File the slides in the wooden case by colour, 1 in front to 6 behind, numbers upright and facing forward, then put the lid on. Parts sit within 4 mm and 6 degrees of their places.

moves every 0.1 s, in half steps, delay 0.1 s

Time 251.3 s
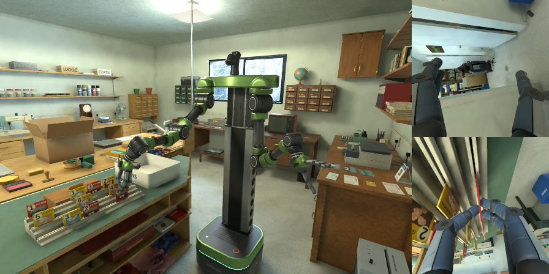C513 R395622506485592464582491444000t500491644i512507646m488507646e460569592 L631600479531531410490595529126t500575645i512426647m488426647e593617590

R502382543
R505416580
R509452611497500501500
R510482632
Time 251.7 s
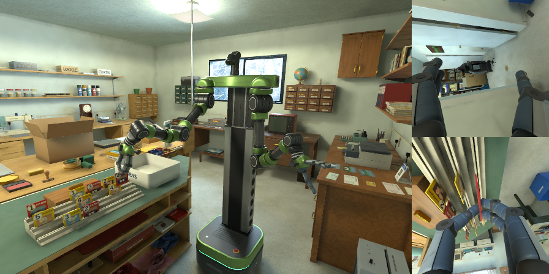C513 R395603515485592464582491444000t500491645i512507646m488507646e461578598 L631600478531531410490595529126t500575645i512426647m488426647e593617590

R511494641497500501500
R511498643
R511500641499500502500
R511500641499500502500
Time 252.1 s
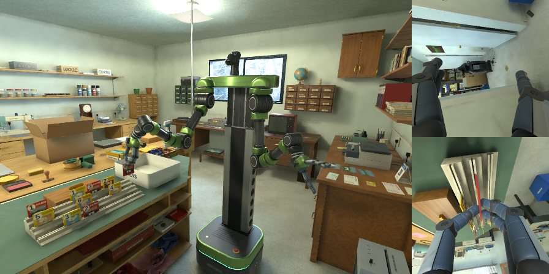C513 R397602538484591462582491444000t500491645i512507646m488507646e464593613 L631600479531531410490595529126t500575645i512426647m488426647e593617590

R509500640497500501500
R509500640
R510500639
R512500639499500502500
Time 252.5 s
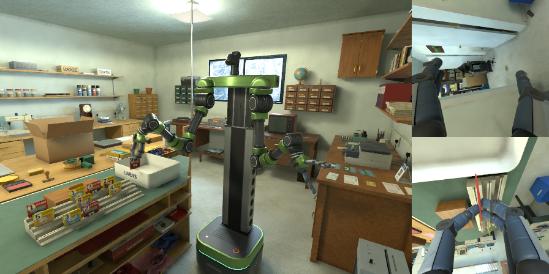C513 R399601562483590461582491444000t500491645i512507646m488507646e468603627 L631600479531531410490595529126t500575645i512426647m488426647e593617590

R512498639
R512498639497500501500
R510498639
R510500639497500501500
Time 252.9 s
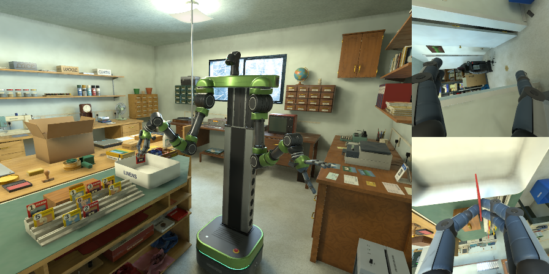C513 R400601586482590460583491444000t500492645i512507646m488507646e472610641 L631600479531531410490595529126t500575645i512426647m488426647e593617590

R511498637
R513498637499500502500
R513498637499500502500
R512498639497500501500
